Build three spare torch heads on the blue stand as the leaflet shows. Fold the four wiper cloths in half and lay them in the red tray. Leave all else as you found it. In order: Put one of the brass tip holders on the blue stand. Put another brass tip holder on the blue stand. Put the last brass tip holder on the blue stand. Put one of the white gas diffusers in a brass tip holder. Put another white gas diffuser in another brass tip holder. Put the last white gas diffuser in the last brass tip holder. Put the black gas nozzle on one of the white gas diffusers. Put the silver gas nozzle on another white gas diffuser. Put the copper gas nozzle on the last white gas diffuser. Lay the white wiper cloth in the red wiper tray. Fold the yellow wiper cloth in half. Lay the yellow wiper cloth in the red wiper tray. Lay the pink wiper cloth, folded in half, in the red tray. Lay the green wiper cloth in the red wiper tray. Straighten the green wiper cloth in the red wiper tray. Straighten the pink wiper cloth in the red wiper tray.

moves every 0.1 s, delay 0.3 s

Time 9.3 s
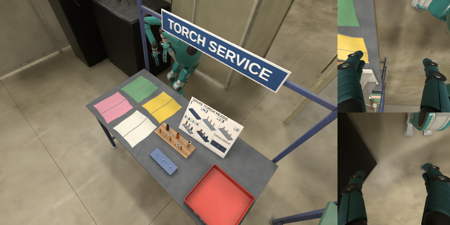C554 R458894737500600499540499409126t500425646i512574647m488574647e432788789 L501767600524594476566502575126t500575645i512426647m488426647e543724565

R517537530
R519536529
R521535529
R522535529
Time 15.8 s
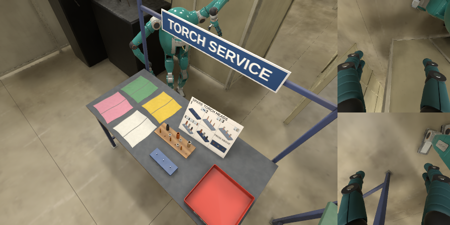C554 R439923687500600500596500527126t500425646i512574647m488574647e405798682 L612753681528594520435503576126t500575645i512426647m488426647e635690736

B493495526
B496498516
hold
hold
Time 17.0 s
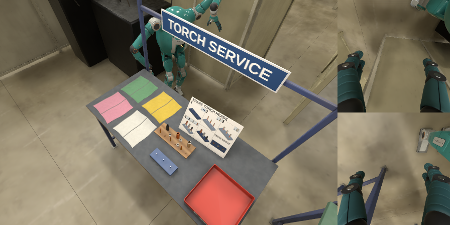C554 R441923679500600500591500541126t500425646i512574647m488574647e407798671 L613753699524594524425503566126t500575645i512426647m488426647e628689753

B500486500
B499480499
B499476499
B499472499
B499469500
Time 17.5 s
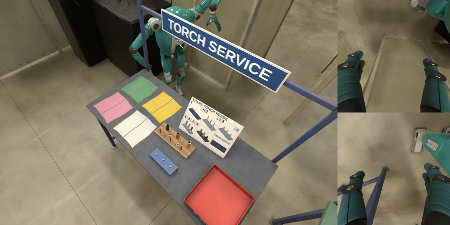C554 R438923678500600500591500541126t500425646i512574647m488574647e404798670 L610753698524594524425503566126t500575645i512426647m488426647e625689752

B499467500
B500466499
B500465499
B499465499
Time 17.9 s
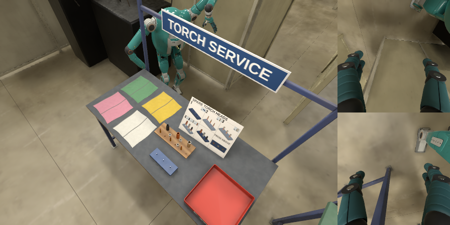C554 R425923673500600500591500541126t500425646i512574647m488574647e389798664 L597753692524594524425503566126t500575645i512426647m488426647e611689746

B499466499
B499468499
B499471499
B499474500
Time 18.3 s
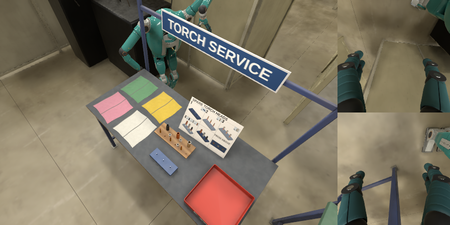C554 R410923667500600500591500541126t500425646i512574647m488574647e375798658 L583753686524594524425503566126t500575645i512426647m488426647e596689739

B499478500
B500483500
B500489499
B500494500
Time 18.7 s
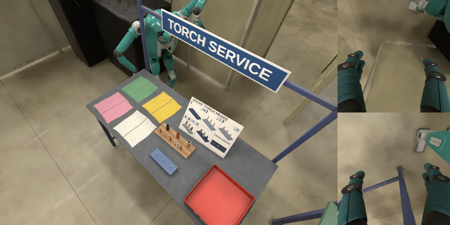C554 R400923663500600500591500540126t500425646i512574647m488574647e366798655 L572753681525594524425503566126t500575645i512426647m488426647e588689735

hold
hold
hold
hold
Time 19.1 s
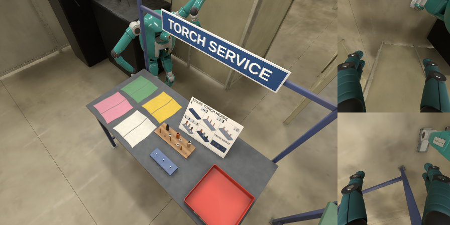C554 R395923660500600500591500540126t500425646i512574647m488574647e361798652 L567753679525594524425503566126t500575645i512426647m488426647e582689733

hold
L516510510498501502500
L532520521496503505500
L537524526495503506500
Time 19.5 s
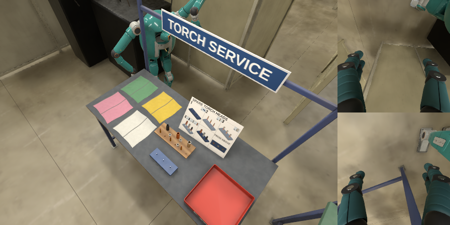C554 R395923660500600500591500540126t500425646i512574647m488574647e361798653 L567753679525594524425503566126t500575645i512426647m488426647e583689733

L535525525495503505500
L533526524496503505500
L531527525496504505500
L530529526496504505500e510571534
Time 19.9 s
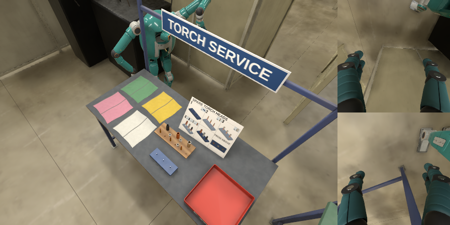C554 R395923661500600500591500540126t500425646i512574647m488574647e361798653 L582763689518597516428501569126t500575645i512426647m488426647e597710750

L529531526495503505500e497558537
L526533526495503505500e487541540
L522535526495504505500e481529541
L518537526495504505500e477517540
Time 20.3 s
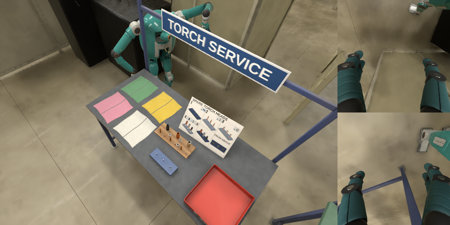C554 R395923660500600500591500540126t500425646i512574647m488574647e361798653 L593774698510599509432500573126t500575645i512426647m488426647e602734761

L513539525496504504500e477513535
L508541524498504502500e479516528
L504542523499504501500e480519523
L501542524500504500500e479519522
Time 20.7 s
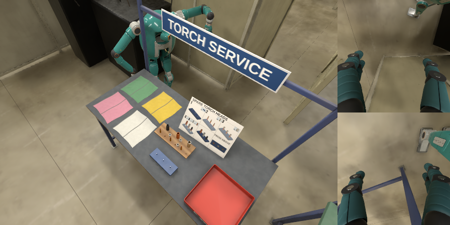C554 R395923661500600500591500540126t500425646i512574647m488574647e361798652 L603793710501600501437500577126t500575645i512426647m488426647e592750783

L499542524500504499500e478517521
L498542524500504499500
L498542525500504500500
L497542524500504500500
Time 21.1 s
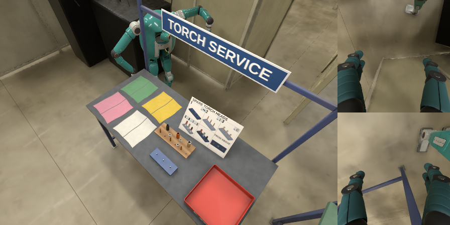C554 R395923660500600500591500540126t500425646i512574647m488574647e361798652 L604809719500600500441500581126t500575645i512426647m488426647e585756790

L496542523500504499500
L495542522500503499500
L495543522500503500500
L495543520500504500500e487506507
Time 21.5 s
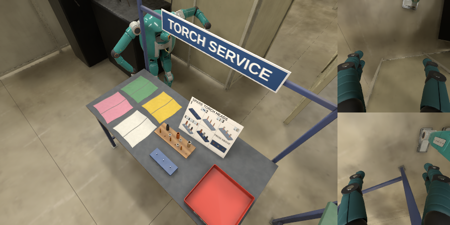C554 R395923661500600500591500540126t500425646i512574647m488574647e361798653 L603828730500600500446500584126t500575645i512426647m488426647e575762798

L495544518500504499500e498494503
L493545516500503500500e506490499
L491545514500503500500e506499496
L488545510500503500500e506506494
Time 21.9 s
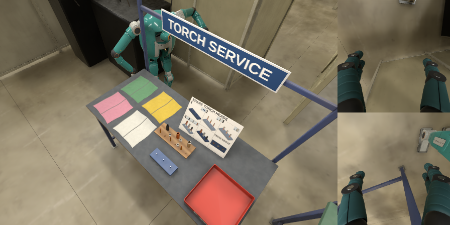C554 R395923661500600500591500540126t500425646i512574647m488574647e361798653 L601848739500600500451500587126t500575645i512426647m488426647e568766803

L485544508500502500500e511505491
L483544506500502500500e514507488
L480543505500502500500e512512487
L477543503500502500500e509518486
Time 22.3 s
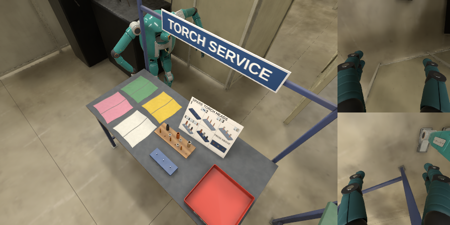C554 R395923661500600500591500540126t500425646i512574647m488574647e361798652 L596868744500600500455500589126t500575645i512426647m488426647e571766801

L475542501e507520486
L474540499500502500500e504525485
L473539498500502500500e496530489
L472539496499502500500e485533493
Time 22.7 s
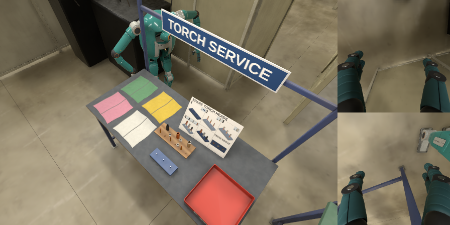C554 R395923661500600500591500540126t500425646i512574647m488574647e361798653 L586890746500600500458500591126t500575645i512426647m488426647e576774793

L470539496500502500500e478536494
L470538494500502500500e475537492
L472535494
L483521496500501500500
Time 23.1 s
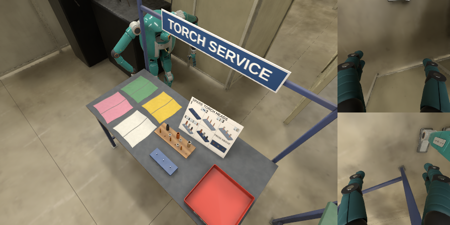C554 R395923660500600500591500540126t500425646i512574647m488574647e361798653 L574907744500600500461500592126t500575645i512426647m488426647e571788789

L494506498
hold
hold
hold
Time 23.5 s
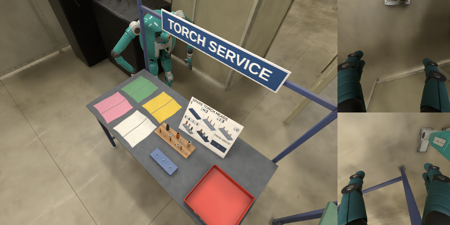C554 R395923661500600500591500540126t500425646i512574647m488574647e361798653 L566917743500600500462500593126t500575645i512426647m488426647e565797787

hold
L501500501
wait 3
L501500500 B499499500
B497493500
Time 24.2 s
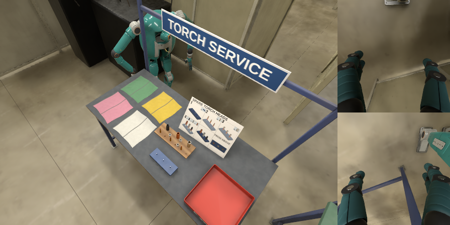C554 R395923660500600500591500540126t500425646i512574647m488574647e361798653 L566917743500600500462500593126t500575645i512426647m488426647e565797787

B494485500
B491478500
B489473500
B488470500
B487469500
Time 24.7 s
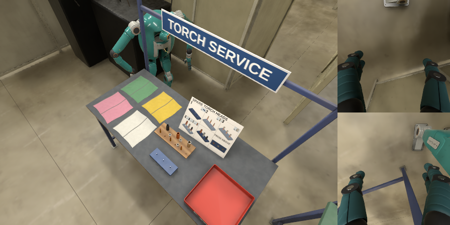C554 R390923660500600500591500540126t500425646i512574647m488574647e358798653 L562917743500600500462500593126t500575645i512426647m488426647e562797786

B487469500
B488472500
B490476500
B493482500
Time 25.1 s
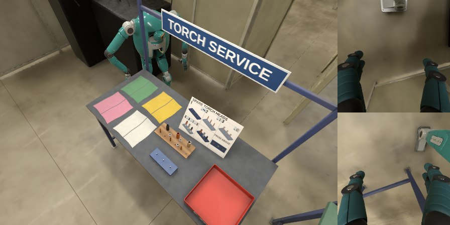C554 R374923660500600500591500540126t500425646i512574647m488574647e340798652 L546917742500600500462500593126t500575645i512426647m488426647e544797786

B496490500
hold
hold
hold
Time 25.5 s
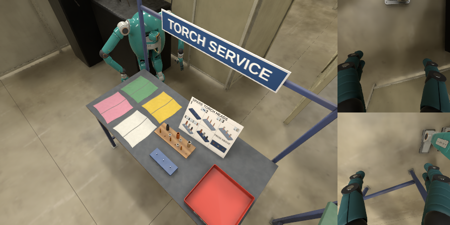C554 R365923660500600500591500540126t500425646i512574647m488574647e332798652 L537917742500600500462500593126t500575645i512426647m488426647e536797786

hold
hold
hold
hold
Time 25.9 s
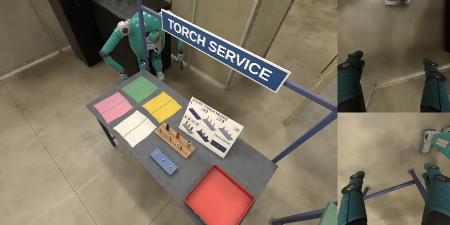C554 R365923660500600500591500540126t500425646i512574647m488574647e331798652 L537917742500600500462500593126t500575645i512426647m488426647e535797786

B500498500
B499496500
B499494500
B499493500
B499492500
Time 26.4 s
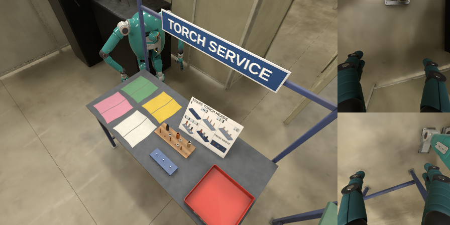C554 R365923660500600500591500540126t500425646i512574647m488574647e331798652 L537917742500600500462500593126t500575645i512426647m488426647e534797786

B499492500
B499491500
B499490500
B498490500
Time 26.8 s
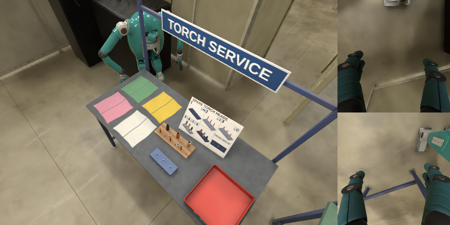C554 R362923659500600500591500540126t500425646i512574647m488574647e328798651 L534917741500600500462500593126t500575645i512426647m488426647e532797785

B498490500
B499490500
B499491500
B499491500
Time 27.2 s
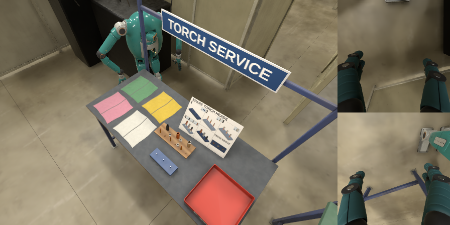C554 R357923658500600500591500540126t500425646i512574647m488574647e323798650 L529917740500600500462500593126t500575645i512426647m488426647e527797784

B499492500
B499493500
B499494500
B499496500
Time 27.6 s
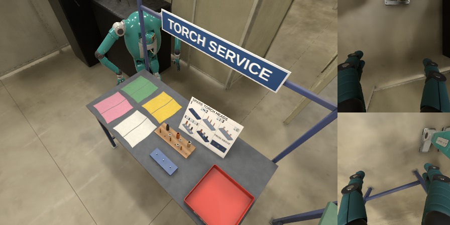C554 R354923656500600500591500540126t500425646i512574647m488574647e320798649 L526917739500600500462500593126t500575645i512426647m488426647e524797783

B499497500
hold
hold
hold
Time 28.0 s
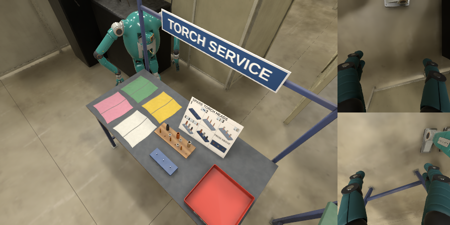C554 R351923656500600500591500540126t500425646i512574647m488574647e317798648 L523917738500600500462500593126t500575645i512426647m488426647e521797782

hold
hold
hold
hold
hold
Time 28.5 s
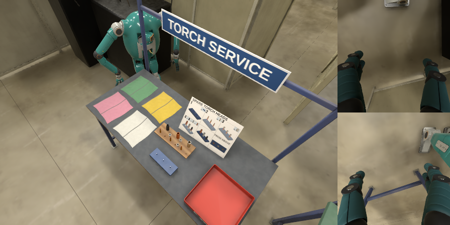C554 R351923656500600500591500540126t500425646i512574647m488574647e317798648 L523917738500600500462500593126t500575645i512426647m488426647e521797782

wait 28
B500496500
B501490500
B501484500
B502478500
B502473500
B502469500
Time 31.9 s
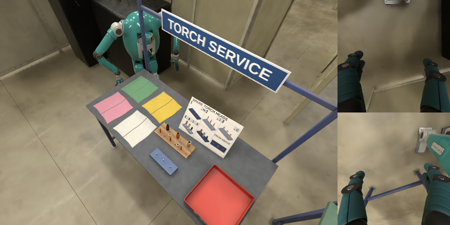C554 R349923655500600500591500540126t500425646i512574647m488574647e315798647 L521917738500600500462500593126t500575645i512426647m488426647e519797781

B503467500
B503466500
B503467500
B502468499
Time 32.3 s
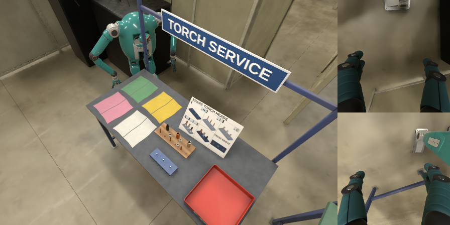C554 R339923650500600500591500540126t500425646i512574647m488574647e305798642 L511917732500600500462500593126t500575645i512426647m488426647e509797776

B502471499
B502475500
B502480500
B501485500
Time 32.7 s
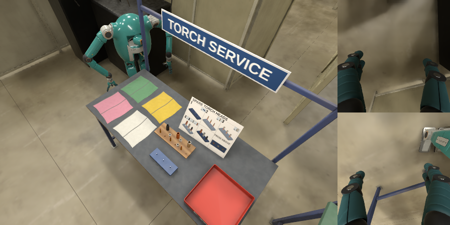C554 R326923642500600500591500540126t500425646i512574647m488574647e292798635 L498917725500600500462500593126t500575645i512426647m488426647e496797768

B501492500
hold
hold
B500500500
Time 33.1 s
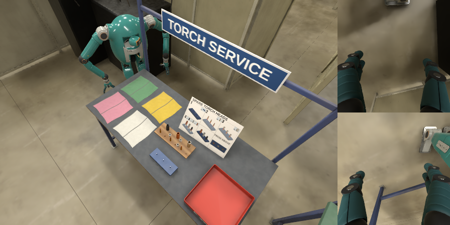C554 R318923638500600500592500540126t500425646i512574647m488574647e284798630 L490917720500600500462500593126t500575645i512426647m488426647e488797764

B500498500
B500496500
B500494501
B500492502
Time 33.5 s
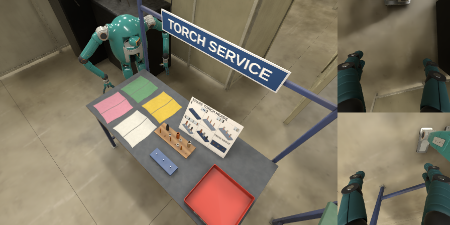C554 R317923638500600500592500540126t500425646i512574647m488574647e283798630 L489917720500600500462500593126t500575645i512426647m488426647e487797763

B500490502
B500487502
B500485502
B499483502
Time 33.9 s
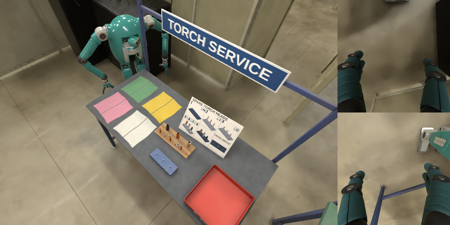C554 R315923637500600500591500541126t500425646i512574647m488574647e281798629 L487917719500600500462500593126t500575645i512426647m488426647e485797763

B499481503
B500479504
B500476504
B500474504
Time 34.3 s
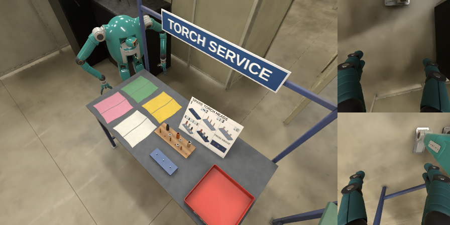C554 R309923633500600500591500541126t500425646i512574647m488574647e274798624 L480917717500600500462500592126t500575645i512426647m488426647e476797760

B499473504
B499472504
B500470504
B500468505
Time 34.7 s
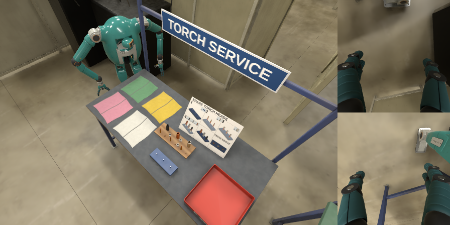C554 R301923628500600500591500542126t500425646i512574647m488574647e267798620 L471917714500600500460500592126t500575645i512426647m488426647e468797758

B500466506
B499465506
B499464505
B499464505
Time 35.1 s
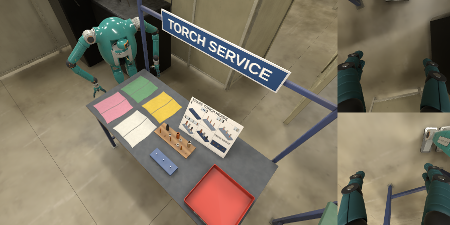C554 R289923622500600500590500543126t500425646i512574647m488574647e256798613 L458917710500600500459500591126t500575645i512426647m488426647e455797754

B500463506
B500462506
B500461506
B499461506
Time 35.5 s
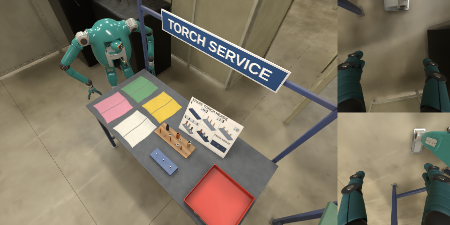C554 R276923614500600500589500545126t500425646i512574647m488574647e242798605 L443917705500600500458500591126t500575645i512426647m488426647e439797749

B499461506
B499460506
B500460506
B500461506
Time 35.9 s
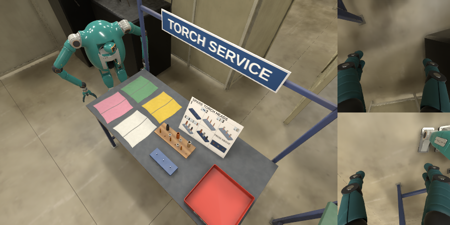C554 R262923605500600500588500547126t500425646i512574647m488574647e228798595 L427917699500600500456500590126t500575645i512426647m488426647e422797743

B500462506
B499462506
B499462506
B499463506
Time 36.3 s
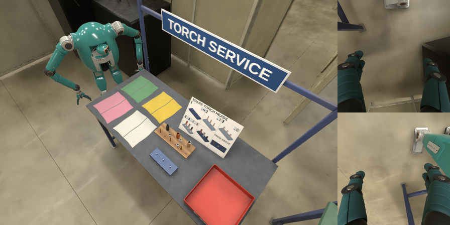C554 R247923596500600500588500548126t500425646i512574647m488574647e214798585 L411917693500600500454500589126t500575645i512426647m488426647e405797736

B500464506
B500465506
B500466505
B499468505
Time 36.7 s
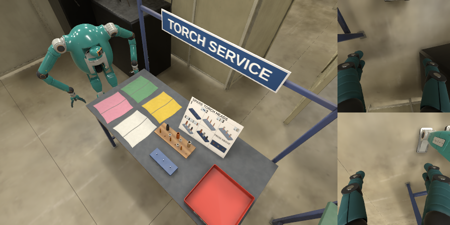C554 R232923585500600500587500550126t500425646i512574647m488574647e197798573 L393917686500600500452500588126t500575645i512426647m488426647e385797728

B499469505
B500471505
B500473504
B500474504
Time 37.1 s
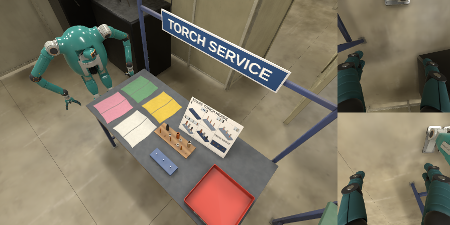C554 R221923578500600500586500551126t500425646i512574647m488574647e189798566 L381917681500600500451500587126t500575645i512426647m488426647e374797724

B499476504
B499478503
B500480503
B500482503
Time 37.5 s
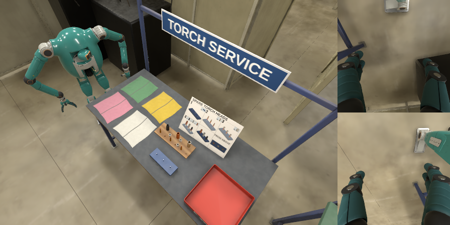C554 R211923570500600500585500553126t500425646i512574647m488574647e179798558 L370917676500600500450500587126t500575645i512426647m488426647e362797719

B500485502
B500487502
B500489502
B500491501
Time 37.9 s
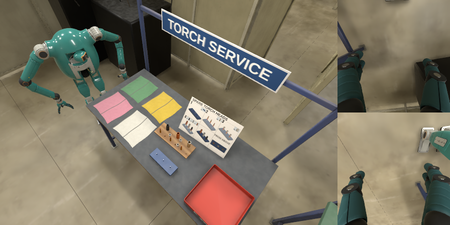C554 R204923565500600500584500553126t500425646i512574647m488574647e171798552 L361917672500600500449500586126t500575645i512426647m488426647e352797714

B500494501
B500497501
hold
B500499501
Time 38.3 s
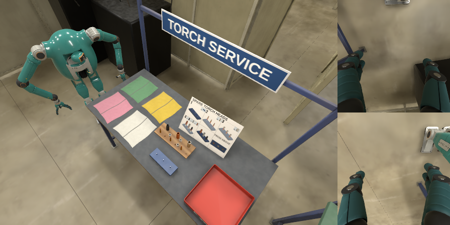C554 R200923562500600500584500554126t500425646i512574647m488574647e168798549 L358917670500600500449500586126t500575645i512426647m488426647e349797713

B500496502
B500494504
B500492506
B500490508
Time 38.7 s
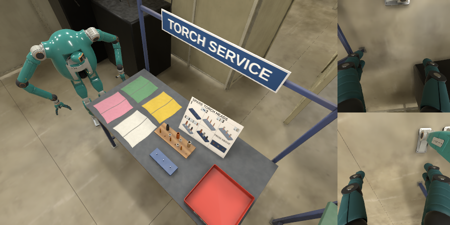C554 R200923562500600500584500554126t500425646i512574647m488574647e167798549 L357917670500600500448500586126t500575645i512426647m488426647e348797712

B500488509
B500486510
B500484512
B500483514
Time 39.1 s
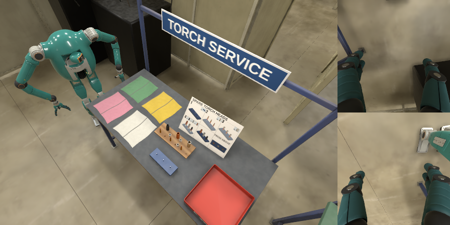C554 R198923559500600500583500556126t500425646i512574647m488574647e166798545 L353917669500600500447500585126t500575645i512426647m488426647e344797712

B501481516
B501478517
B501476518
B500475519
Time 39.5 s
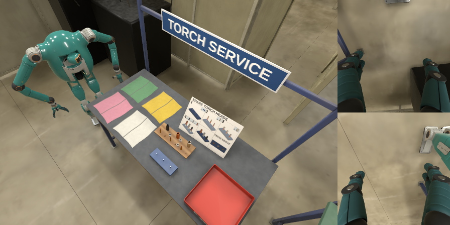C554 R195923552500600500581500559126t500425646i512574647m488574647e163798538 L346917669500600500444500583126t500575645i512426647m488426647e335797711

B500474521
B501472522
B501470523
B501469524
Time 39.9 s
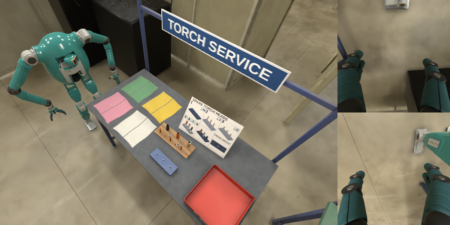C554 R190923542500600500578500563126t500425646i512574647m488574647e160798526 L335917667500600500439500580126t500575645i512426647m488426647e321797709

B501468525
B501466526
B501465527
B502464528
